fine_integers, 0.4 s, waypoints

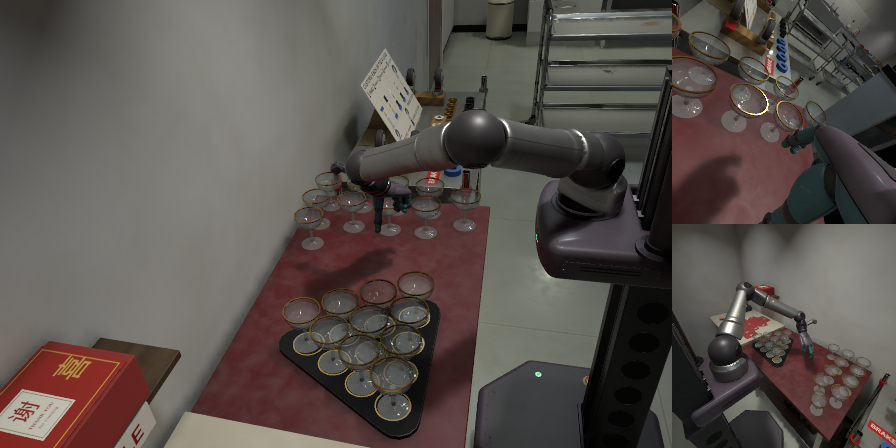R 509 -66 159, -2 -1 -100, -38 -92 1, 94, tips 15 -8 124, 24 101 125, 6 102 125, -10 40 66, -22 39 60. Base. Camera 242 1113 960, 28 -78 -56, -96 -27 -9
50889,-6552,15931,30692,-6110,-244,9442,1538,-802,12430,2393,10112,12549,620,10168,12539,-989,4013,6611,-2161,3906,5982,0,0,0

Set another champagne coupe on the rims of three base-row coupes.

44233,-22984,13471,29489,-10754,-84,9429,1550,-815,12458,2400,10191,12544,626,10147,12540,-991,4025,6610,-2116,3915,5936,3,-1,0
